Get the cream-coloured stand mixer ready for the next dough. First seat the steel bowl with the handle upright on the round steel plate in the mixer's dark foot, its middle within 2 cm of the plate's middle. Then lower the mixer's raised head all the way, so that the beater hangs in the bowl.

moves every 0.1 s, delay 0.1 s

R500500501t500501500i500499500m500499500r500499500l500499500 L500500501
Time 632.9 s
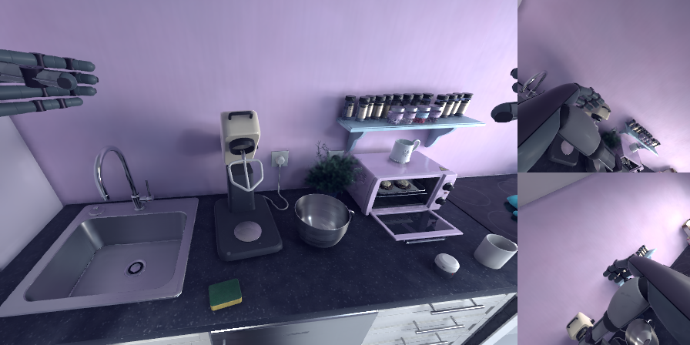C531 R565510306434513574571477567114t515476637i521609641m504609641r487610636l472611618e592584190 L447510320588514545546496411114t515524637i521391641m504391641r487390636l472389618e403562201

R499505507500499497500t500511502i500488500m500488500r500488500l501490503
R498513516500497493500t500512502l501489502
R497524527499495487500t500516501i500489500m500488500r500488500l500486501
R497533536499493483500t500514500i500488500m500488500r500488500l500488500
R496539542499492480500t500512500i500488500m500488500r500488500l500488500
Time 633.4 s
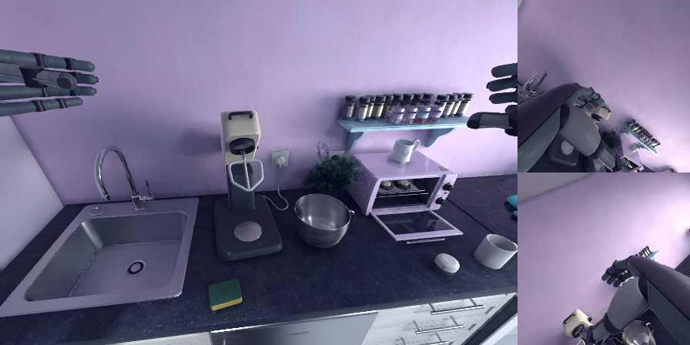C531 R564517312433521571564470570083t515495640i521593641m504593641r488593636l473593621e596584193 L447510320588514545546496411114t515524637i521391641m504391641r487390636l472389618e403563201

R496541544499492479500t500512500i500488500m500488500r500488500l500488500e527499525
R496542543499492478500t500511500i500488500m500488500r500488500l500488500e527498527
R496542542499492478500t500507500i500493500m500493500r500493500l500497500e525498528
R497542541499492478500t500505500i500497499m500499499r500496500l500499500e523497528
R497543540499492478500t500498500i500496500m500495500r500496500l500497500
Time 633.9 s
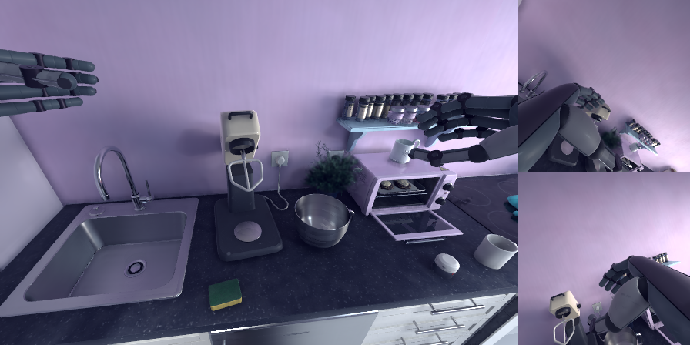C531 R563536330435543562543453577054t515509640i521578640m504578640r488578636l473581621e607583204 L447510320588514545546496411114t515524637i521391641m504391641r487390636l472389618e403563201

R498544540499492478500t500498500i500496500m500495500
R498544539499492478500t499500500
R499544538499492478500t500502500m500499500
R499544537499492478500t501513499i500493499m500497499e515495530
R499545536500492478500t501500500i500499500m500499500
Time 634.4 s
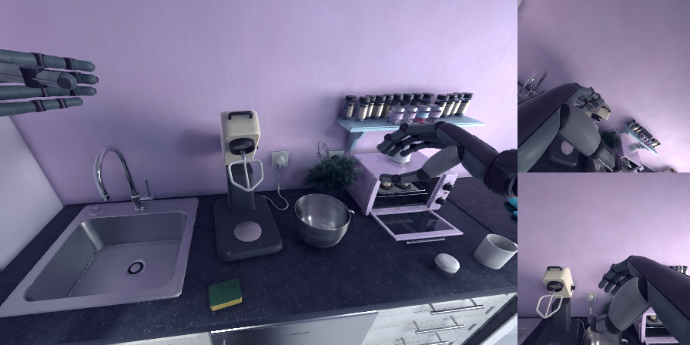C531 R563556345445564554516445582046t515512639i521572640m504573640r488575636l473577621e614581217 L447510320588514545546496411114t515524637i521391641m504391641r487390636l472389618e403563201

R500546535500492479500t500505500i500497500m500498500
R501549536501491481500t499495501i500504501m500502501
R503553537501490484500t499498500e514502531
R504556537502488486500
R505558537503488488500
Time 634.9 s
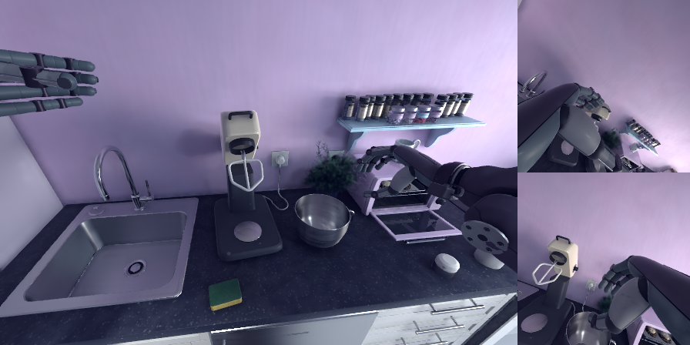C531 R564578360457577548489443582047t515511640i521573641m504574641r488575636l473577621e620581230 L447510320588514545546496411114t515524637i521391641m504391641r487390636l472389618e403563201

R506559536503488488500t500499500
R507560535503488488500e519520537
R508560533503488488500e520527539
R509561532503488488500e520533540
R509561531503488488500e518536539
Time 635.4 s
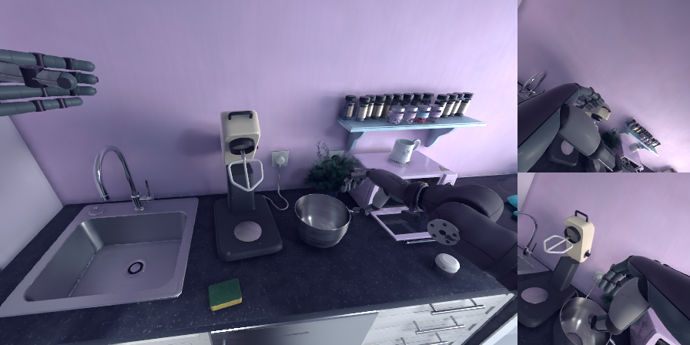C531 R568603375462582544465444575048t515510640i521574641m504574641r488575636l473577621e628590246 L447510320588514545546496411114t515524637i521391641m504391641r487390636l472389618e403562201

R510560530503488488500e516540538
R509554526503490489500e512537533
R508545520503492491500
R505531513502494493500
hold
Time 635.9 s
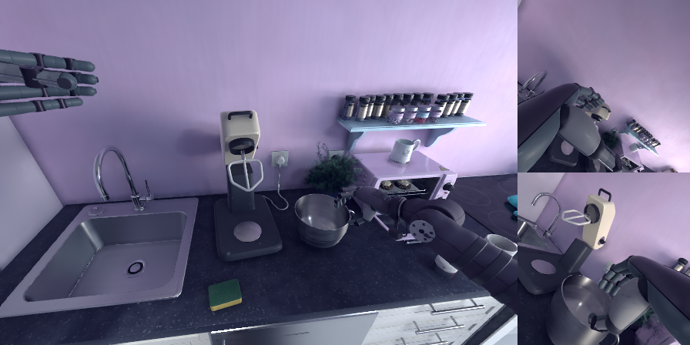C531 R572625385468585542447447566048t515510640i521574641m504574641r488575636l473577621e633605259 L447510320588514545546496411114t515524637i521391641m504391641r487390636l472389618e403563201

hold
hold
hold
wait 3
R500498499
hold
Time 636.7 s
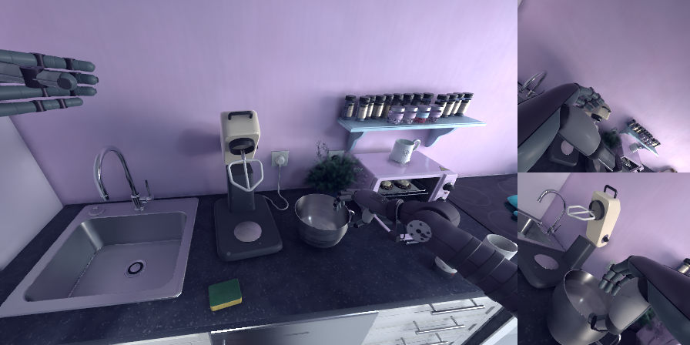C531 R572626385469585542445448566048t515510640i521574641m504574641r488575636l473577621e633606260 L447510320588514545546496411114t515524637i521391641m504391641r487390636l472389618e403563201

hold
hold
R499512499t500505500i500494500m500494500r500495500l500495500
R498526499
R498541499i500494500m500494500r500495500l500495500
R499548500500501501500t500503500i500494500m500494500r500495500l500495500e502512499
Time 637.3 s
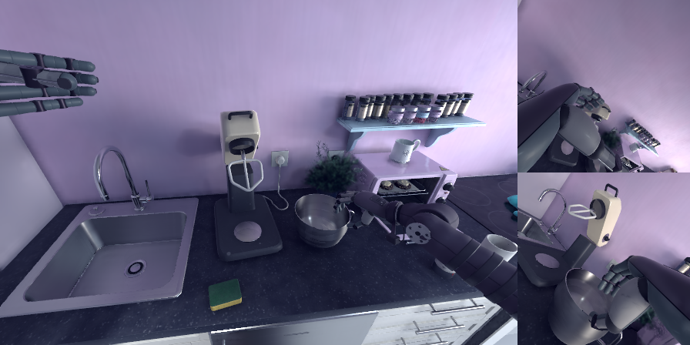C531 R572631385469585542445448566039t515514640i521568641m504568641r488570636l473572621e634607259 L447510320588514545546496411114t515524637i521391641m504391641r487390636l472389618e403563201

R499544499t500503500i500494500m500494500r500495500l500495500e502512498
R500535499t500504500i500494500m500494500r500495500l500495500
R500521498t500504500i500494500m500494500r500495500l500495500
R500511498t500505500i500494500m500494500r500495500l500495500
Rt500505500i500494500m500494500r500495500l500495500
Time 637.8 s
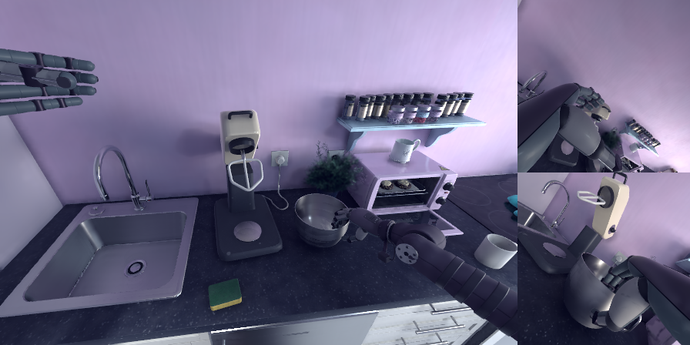C531 R572646385469585542446448566024t515519640i521559641m504559641r488562636l473564621e634611258 L447510320588514545546496411114t515524637i521391641m504391641r487390636l472389618e403562201

R500501499t500505500i500494500m500494500r500495500l500495500
Rt500505500i500494500m500494500r500495500l500495500
Rt500505500i500494500m500494500r500495500l500497500
Rt500505500i500494500m500494500r500495500l500500499
Rt500506498i500497498m500499498r500490500l500498499
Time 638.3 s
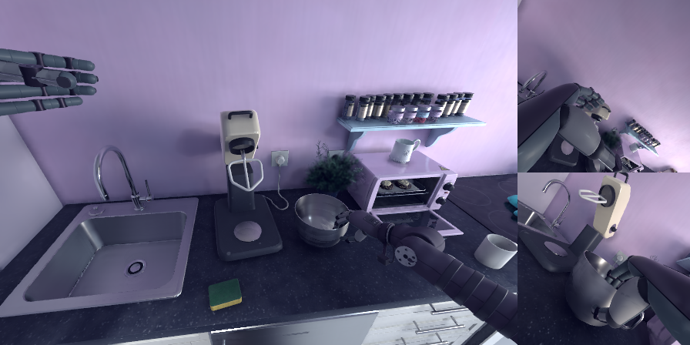C531 R572647385469585542446448566009t515526640i521550641m504550641r488555636l473559621e634611258 L447510320588514545546496411114t515524637i521391641m504391641r487390636l472389618e403562201

Rt501517495i499493495m500497497
Rt503527490i498488493m500496496l500498500
Rt503529489i498487493m500495497r501495497l500498499
R500499500i498485493m500494497r501494497l500497499
Rt502525491i499484492m501493497r501494497
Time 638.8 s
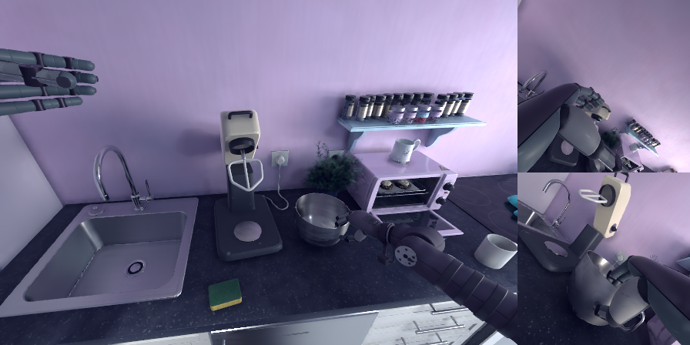C531 R572647385469585542446448566000t516532638i520547640m504547639r487547636l472559621e634611258 L447510320588514545546496411114t515524637i521391641m504391641r487390636l472389618e403562201

hold
Rt501525491
R500497499t499523492i497486493m500495498
R499490499t498521493i496487494r501496498
R499482499501500500500t498518494i497488494m500496498l501499500
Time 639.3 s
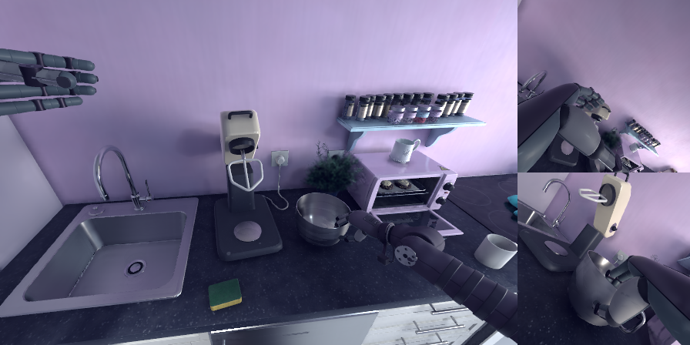C531 R572647385469586541446448566000t517532638i522547640m505545639r487545636l472557620e634610258 L447510320588514545546496411114t515524637i521391641m504391641r487390636l472389618e403562201

R500472500t498517495i499489495m500497498
R500464500t498519494i500488494m500497498
R499460499t498523492i499487493m500496497
R499462499502500501500t499526491i498486493m500495497e499495500
R499472499t499527490e500499500
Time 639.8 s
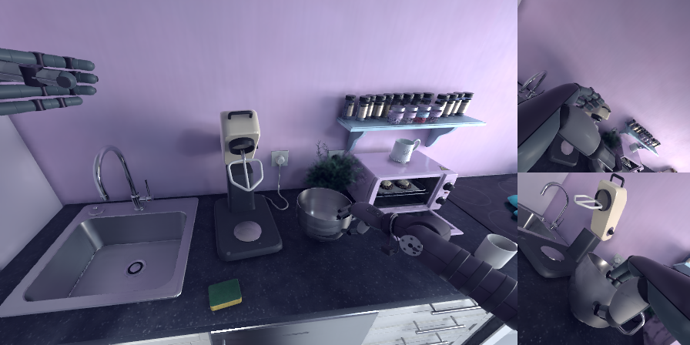C531 R572636385470586541446449567000t517531639i521546640m504545639r488545636l473557621e633606258 L447510320588514545546496411114t515524637i521391641m504391641r487390636l472389618e403562201

Rt498527490m500495497
hold
R500497499
hold
R500497499503500501500
hold
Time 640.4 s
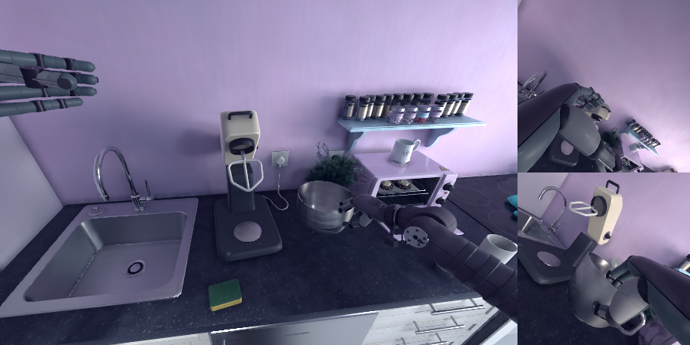C531 R572631385469586541446449567000t517531639i521547640m504545639r488545636l473557621e634606259 L447511320588514545546496411114t515524637i521391641m504391641r487390636l472389618e403563201

hold
hold
R487498496502498501500t497526490m501494496r501496497l500498499
R473498493502495501500
R455497490503492500500
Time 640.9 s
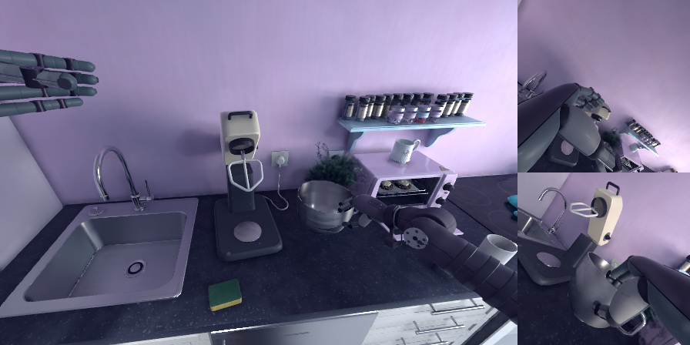C531 R568631384468585541445448565000t517531639i521547640m505545639r488545635l473556620e633606259 L447511320588514545546496411114t515524637i521391641m504391641r487390636l472389618e403563201

R443497489503489500500e496490517
R435497489504487500500e495492524
R433498491504486501500e494495531
R434498495504486501500e492494536
R436499499503487501500e489492541
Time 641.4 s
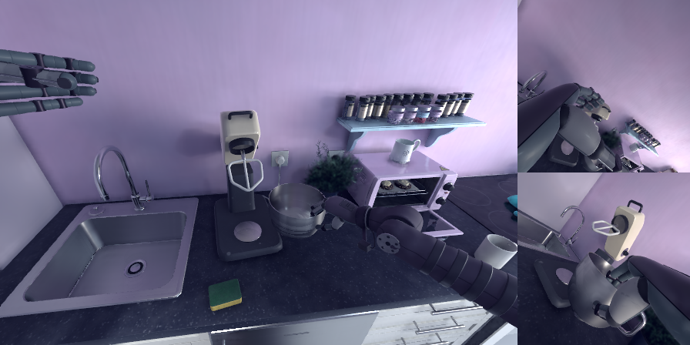C531 R543631380462585537434447553000t517531639i521547640m505545639r488545635l473557620e631601269 L447510320588514545546496411114t515524637i521391641m504391641r487390636l472389618e403562201

R439498505503489501500t496525491r500497498l501500500e486491544
R443499509503491501500e482488545
R445499514503492501500
R448499515503493501500
R457501514503494501500
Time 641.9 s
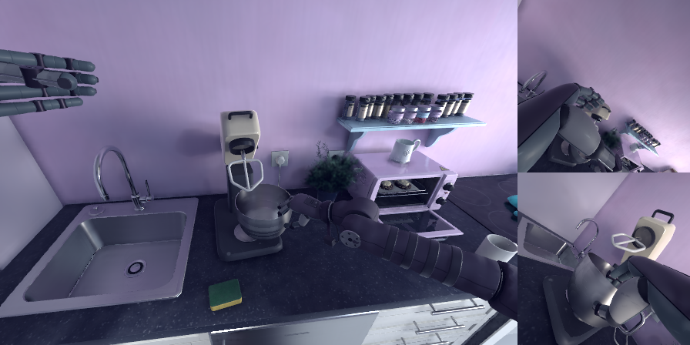C531 R518632384458585532426447542000t517531639i521547640m505545639r487546636l473558620e623595288 L447511320588514545546496411114t515524637i521391641m504391641r487390636l472389618e403563200

R468504511
R480508508502498502500
R489511505
R495512503
R498510501
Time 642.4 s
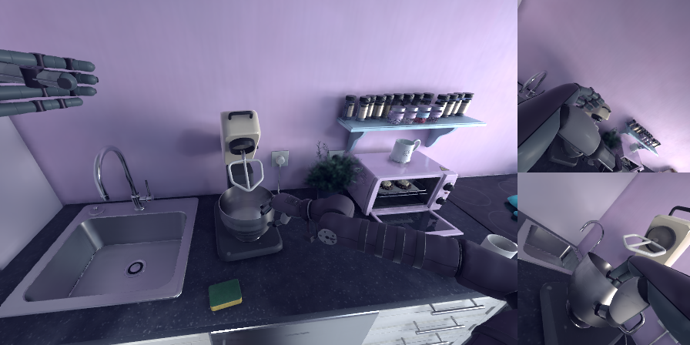C531 R508636388456584531425447539000t516531639i521547640m505545639r487546636l473558620e617591297 L447511320588514545546496411114t515524637i521391641m504391641r487390636l472389618e403563200

R500506500
Rt495525491m500493496r501496498
hold
hold
hold
R500499500500500500500t497513497i499493497m500496498r500498499l500499500 L505502510500500506500
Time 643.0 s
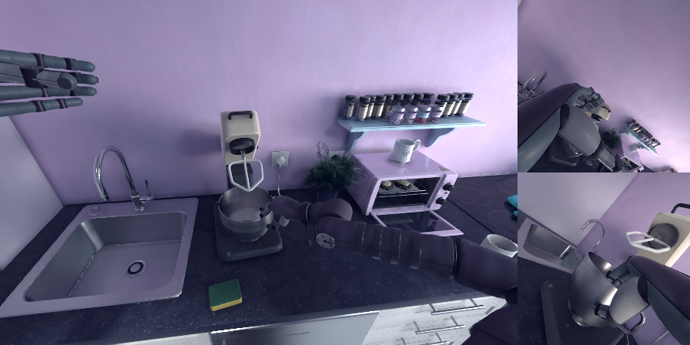C531 R508638388456584532425446539000t516531639i521547640m505545639r488546636l473558620e616589297 L447511320588514545546496411114t515524637i521391641m504391641r487390636l472389618e403563201

R499498500t500499500i500499500m500499500r499500500l499500500 L510505521500499513500
R499497500t500498500i500502500m500502500r500502500l500502500 L516508532500499519500
R500497500t500496500i500504500m500504500r500505500l501503500 L519509537500499522500
Rt499491500i500512500m500516502r499516501l500510500 L520510539499499523500
R501495499t498476500i501528500m500520500r498527502l500517501 L520510540499498523500
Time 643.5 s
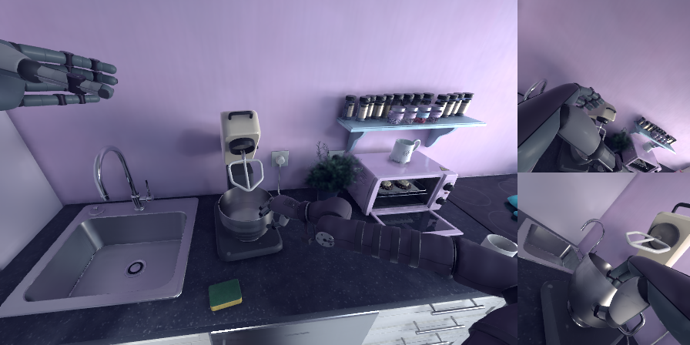C531 R508637389456584531425446539007t517527639i521551640m504549639r487550636l473560620e616589297 L452514331583533545546506412114t515524637i521391641m504391641r487390636l472389618e407554210

R501488499t499477500i499522499m500523500r498526501l500521499 L520511540500498523500
R501479499t499486500i500518500m500515500r500515499l500513500 L521511540500498523500
R503470498i500507500m500512501r501507498 L520512539500499523500
R508466495r502503499l500502500 L521513539500499523500
R522470488e518521483 L520513539500499523500
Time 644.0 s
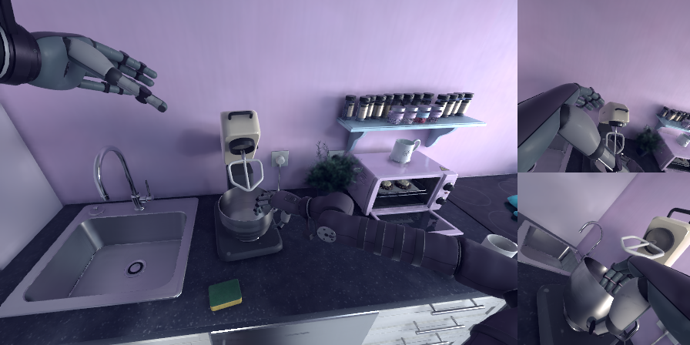C531 R508632388456584532425446539058t515504639i521579640m504576640r486578636l473582621e618591297 L458520347568557546544519412114t515524637i521391641m504391640r487390636l472389618e414546222

R537477480e526532473 L521513539500498524500
R551481478e529541468 L521513539500498524500
R557480481e526542468 L523514539500499523500
R560477487e520539473 L523517544501500521500
R558475492e514534480 L524520549501501520500
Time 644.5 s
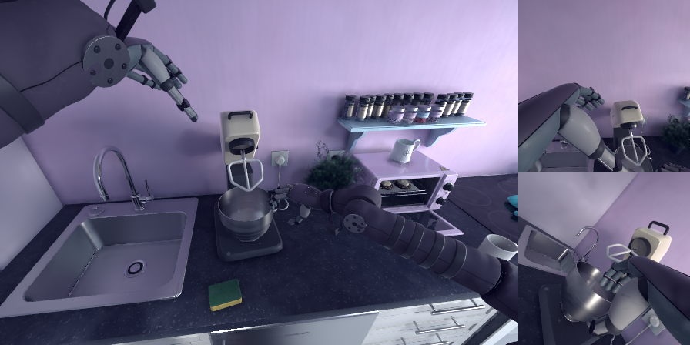C531 R523621382456584532426446539060t515504639i521580640m504579641r488580636l473583620e627603286 L466527364543577547537532413114t515524637i521391641m504391640r487390636l472389618e421540239

R552476495 L526523554501501519500
R542480497 L527525557501502519500
R526487498 L528527558501502520500
L527527558501502520500
L527527557501502519500
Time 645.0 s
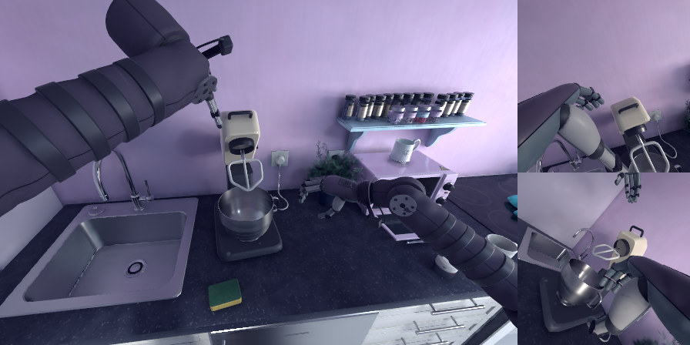C531 R544613380456584532426446539060t515504639i521580640m504579641r488580636l473583620e631613279 L477538389518587546522542412114t515524637i521391641m504391640r487390636l472389618e435540265

R500498499 L525527554502502518500
L522524547502502516500
L517519537501502513500
L510511522501501508500
hold
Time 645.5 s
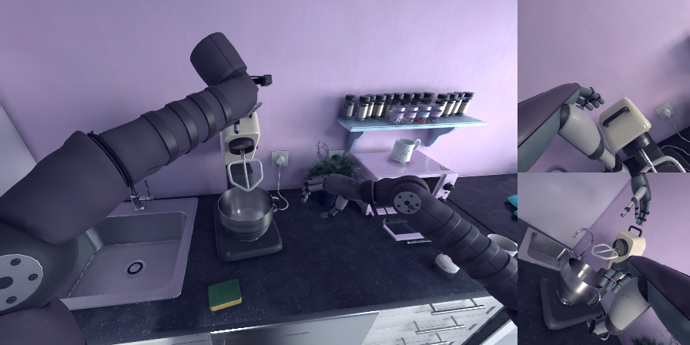C532 R544612380456584532425446539060t515504639i521580640m504579641r488580636l473583620e631613279 L485549410498588547509547412114t515524637i521391641m504391640r487390636l472389618e447545283

hold
L499499499
hold
hold
hold
hold
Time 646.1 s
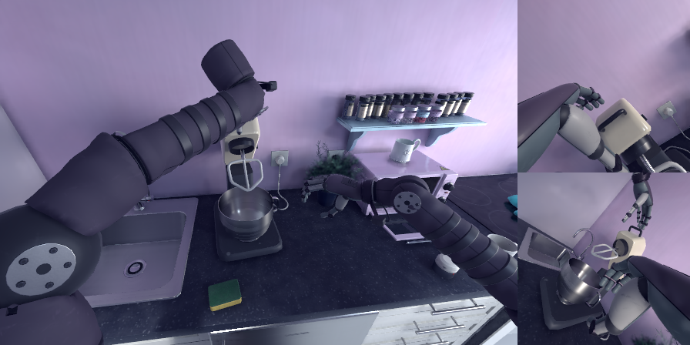C532 R544612380456584532425446539060t515504639i521580640m504579641r488580636l473583620e631613279 L486550412496588547508547412114t515524637i521391641m504391640r487390636l472389618e448546284

R498499498 L497498497
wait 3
L499499498
hold
hold
L499507502
L498515507
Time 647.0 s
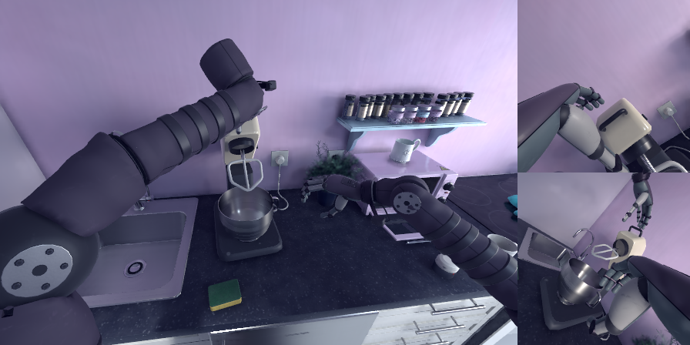C532 R544612380456584532425446539060t515504639i521580640m504579641r488580636l473583620e631613279 L486549411496588547508547412114t515524637i521391641m504391640r487390636l472389618e447545283

L497523511
L497525513
L497524511
L499520507
L501517495
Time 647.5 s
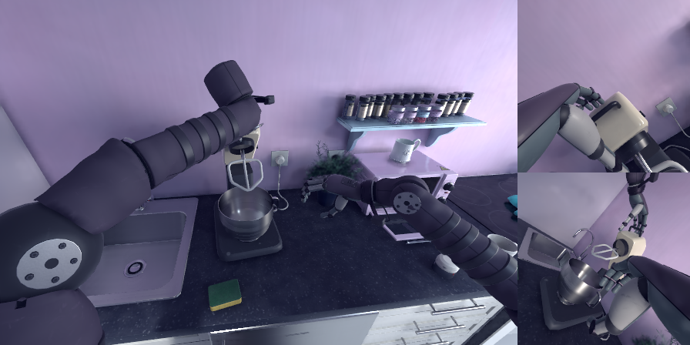C532 R544612380456584532425446539060t515504639i521580640m504579641r488580636l473583620e631613279 L485559417496588547508548412114t515524637i521390640m504390640r487390636l472389618e447546285

L503517482501501500500
L506523469i500503501
L509528460500500500500i500507502m500507502
L510534455499500500500i500509503m501509502
L510538455499500500500i500510503m501511502r500502501
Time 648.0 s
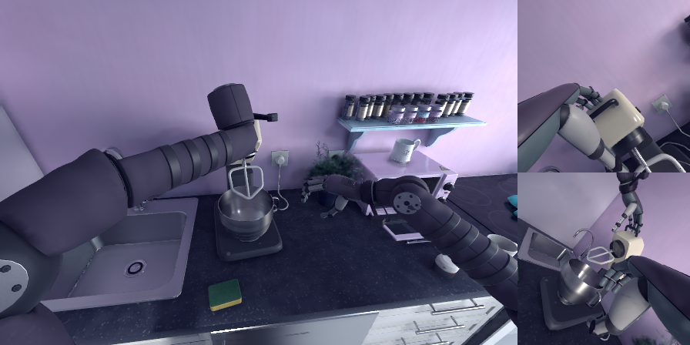C531 R544612380456584532425446539060t515504639i521580640m504579641r488580636l473583620e631613280 L488566406496586551507552415114t515525637i521386640m503385639r487389636l472389618e441542275

L509542458i500509502m501510502r500501500
L508545460498500500500i501508501m501509502
L507548463498500500500m501508503
L506549466
L505548471497501500500i500499500m501504502
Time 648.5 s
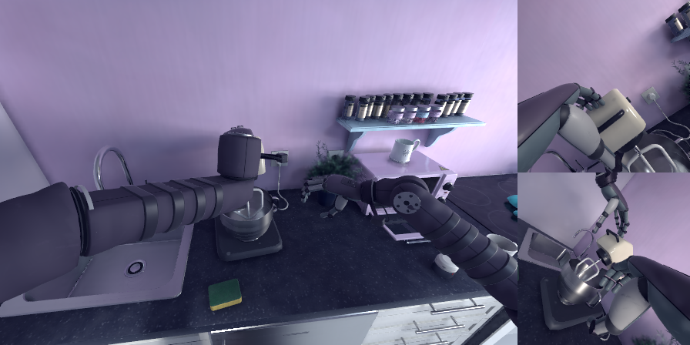C531 R544612380456584532425446539060t515504639i521580640m504579641r488580636l473583620e631613280 L492580390495584554507554416114t515525637i521396641m504394640r487390636l472389618e436539266

L504546476497501500500i500495500m501501502
L503538483m501498501
L502531487498500499500i499497499m501495501
L500524491m501493501
L499520493m501492500
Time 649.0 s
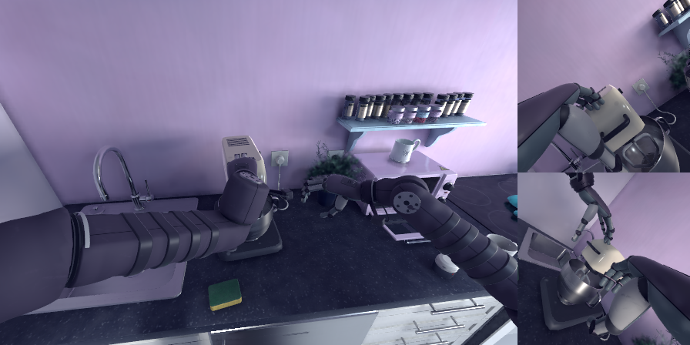C531 R544612380456584532425446539060t515504639i521580640m504579641r488580636l473583620e631613280 L494596381495584554507554416114t515525637i521391641m505394641r487390636l472389618e434539263

L499515493m500496500
L499516494m500499500
L499513497498501500500
Lm500507502
Lm501511503
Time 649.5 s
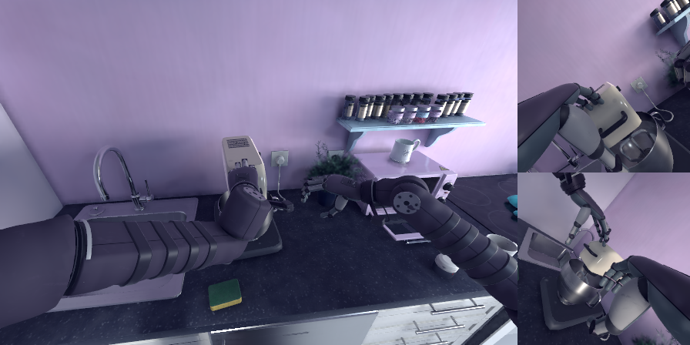C531 R544612380456584532425446539060t515504639i521580640m504579641r488580636l473583620e631613280 L494600379495583556507556417114t515524637i521391640m504381638r487390636l472389618e434539263

Lm501513503
Lm501515503
Lm501516504
L498500497497500500500m500517504
L498489490499500500500m500516504
L497475484500500500500m499514503
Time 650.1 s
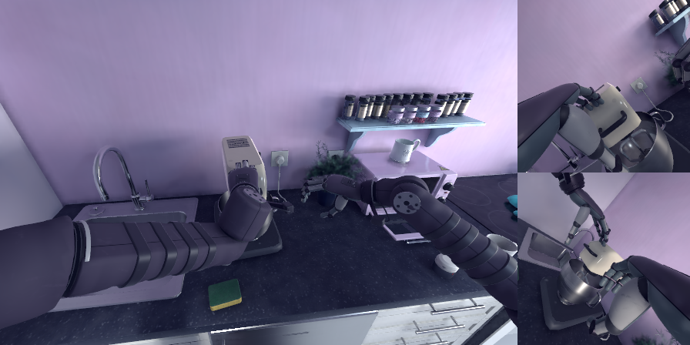C531 R544612380456584532425446539060t515504639i521580640m504579641r488580636l473583620e631613280 L494599378495583556506556417114t515525637i521391640m505397642r487390636l472389618e434539262

L495461478m500501500
L492454475m500493498
L487452476m500491498
L485454479m500493499
L485458482
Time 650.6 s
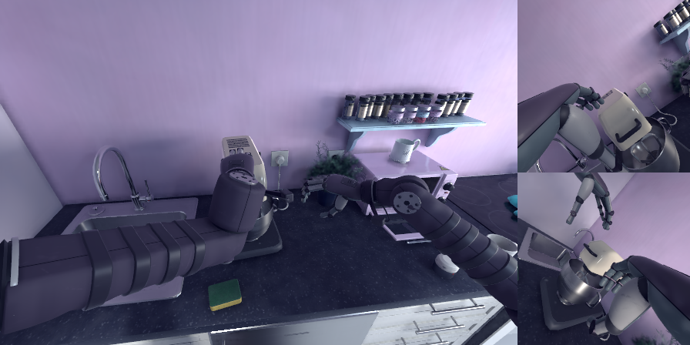C531 R544612380456584532425446539060t515504639i521580640m504579641r488580636l473583620e631613280 L491582369495583556506556418114t515525637i521391640m504392641r487390636l472389618e428539250

L489469485
L493482491
L496492495
hold
hold
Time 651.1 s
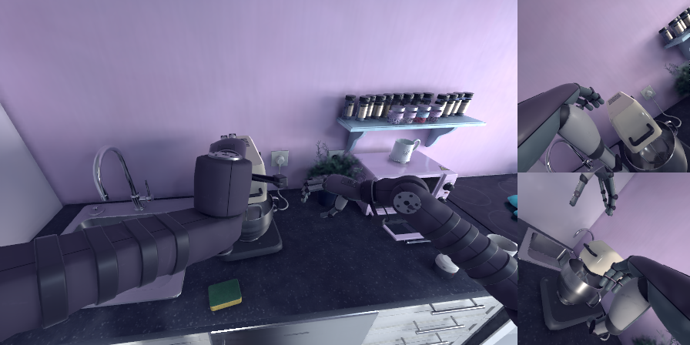C531 R544612380456584532425446539060t515504639i521580640m504579641r488580636l473583620e631613280 L488574366495583556506556417114t515525637i521391640m504391641r487390636l472389618e425539245

hold
hold
hold
hold
hold
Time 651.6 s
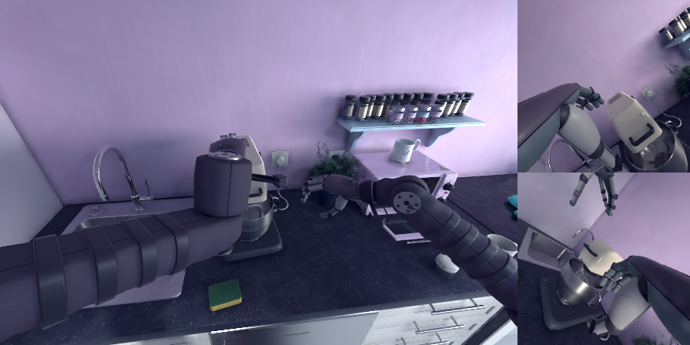C531 R544612380456584532425446539060t515504639i521580640m504579641r488580636l473583620e631613280 L488574366495583556506556417114t515525637i521391640m504391641r487390636l472389618e425539245

hold
hold
hold
hold
hold
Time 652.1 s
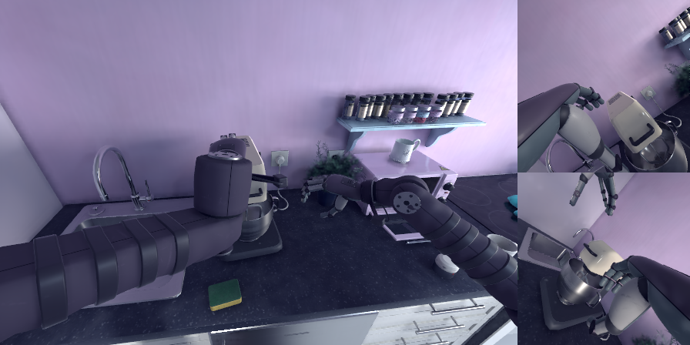C531 R544612380456584532425446539060t515504639i521580640m504579641r488580636l473583620e631613280 L488574366495583556506556417114t515525637i521391640m504391641r487390636l472389618e425539246

done
